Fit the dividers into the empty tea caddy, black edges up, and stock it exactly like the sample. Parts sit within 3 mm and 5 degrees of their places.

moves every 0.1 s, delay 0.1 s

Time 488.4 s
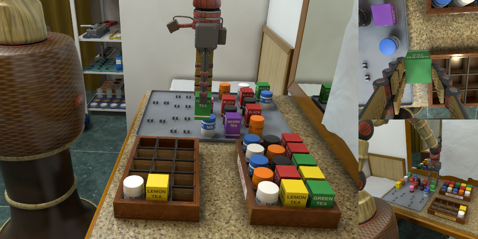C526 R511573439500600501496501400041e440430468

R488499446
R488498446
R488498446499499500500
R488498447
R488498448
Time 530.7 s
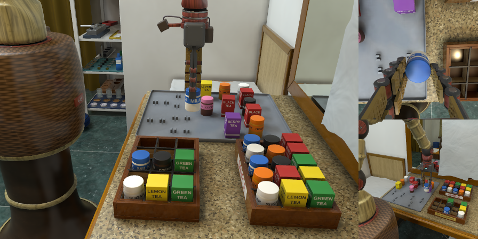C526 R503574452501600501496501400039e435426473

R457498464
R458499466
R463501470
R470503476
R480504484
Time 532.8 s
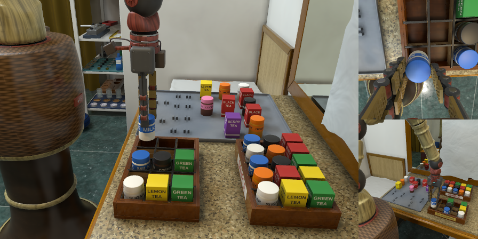C526 R475585428498600500497500400039e426427459

R499523501500500499500
R498516501
R499509501
R499503501
hold
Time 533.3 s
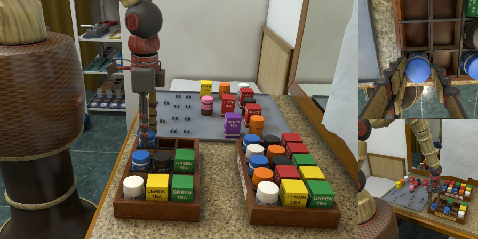C526 R475595429499600500496500400039e432434456

hold
R499498500500500500516
hold
R500499501
hold
hold
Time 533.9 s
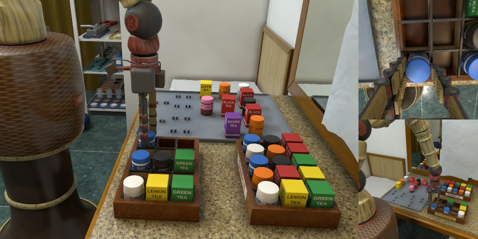C526 R475596428499600500496500400039e432434455

R499498501
hold
hold
hold
hold
R499491501
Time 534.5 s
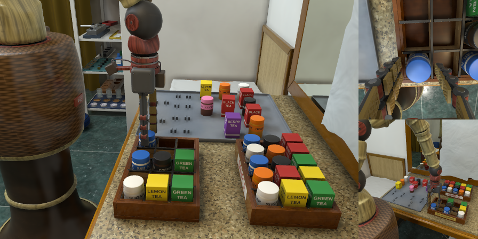C526 R475596429499600500496500400055e432434455

R500484502
R502477503
R506474507
R518476516
R530482526
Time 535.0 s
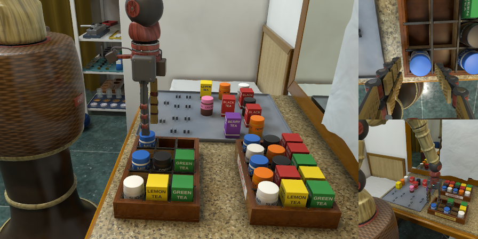C526 R477587430499600500496500400055e428429459

R538489532
R541495535
R541498535
R541498535
R541498535
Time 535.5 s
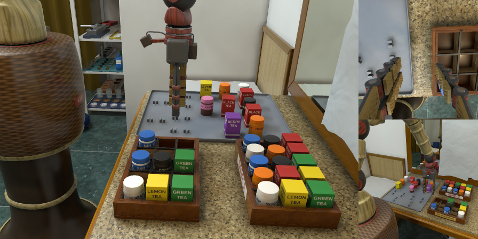C526 R497582446498600499496499400055e437429469

R541499535
R542498534
R541498534
R541498534501500498500
R541499534
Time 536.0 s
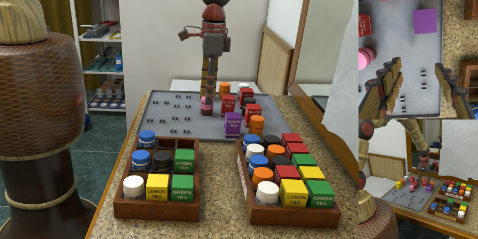C526 R520582466498600499496499400055e448436479

R542498534
R542498534
R541499534
R539500532
R533502527
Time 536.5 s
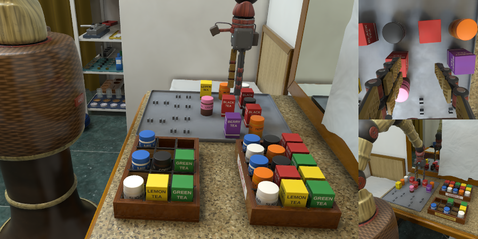C526 R542582485499600500496500400055e460446489

R526504521
R516506513
R507507506
R501504501
hold
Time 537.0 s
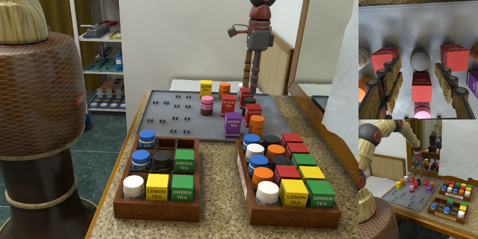C526 R555586495499600500496500400055e467456494

hold
hold
hold
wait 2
R499498498
hold
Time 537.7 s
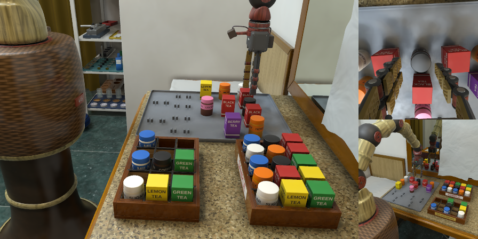C526 R555586495500600500496500400055e467457494

hold
hold
R498505498
R497512497
R497518497
R499519498500500499481
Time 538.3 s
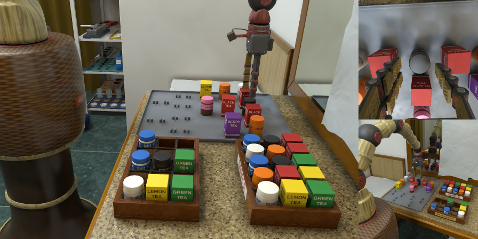C526 R555589495500600500496500400055e468458494

R499516498
R499510499
R499503499
hold
hold
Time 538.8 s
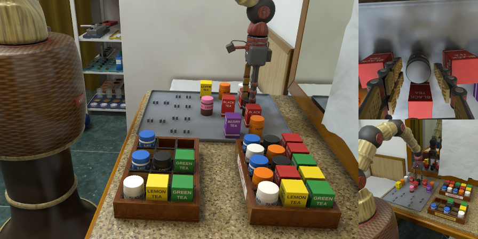C526 R555597494500600500496500400049e470463494

hold
hold
R499489499
R498479499
R497464498
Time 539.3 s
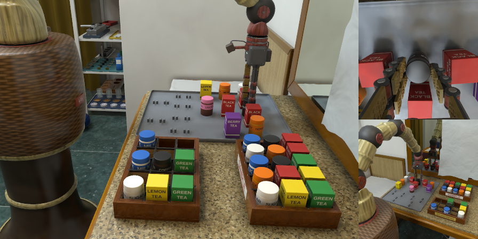C526 R555595494501600500496500400039e469460494

R493455495
R486455486
R476464477
R467479468
R461490462
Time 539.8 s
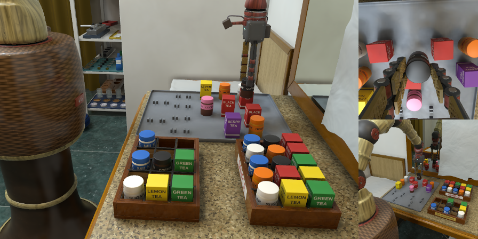C526 R549576489501600500496500400039e461446491

R458497460
R458497460
R458498460
R458499459
R458499459
